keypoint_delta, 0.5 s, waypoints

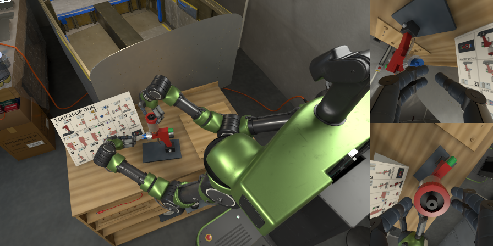R -167 860 708, -1 100 0, 84 1 -54, 65, tips 0 -42 145, 12 40 147, -12 41 147. L -282 992 669, 54 54 65, -84 25 49, 11, tips 0 15 146, 12 -13 146, -12 -13 147. Base. Camera 2066, -1 79 61, 100 1 0

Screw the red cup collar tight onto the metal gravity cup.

R502505499495500503503500498i500500500m500500500 L500500500496501502504499497t500500500i500499500m500500500 B500500500
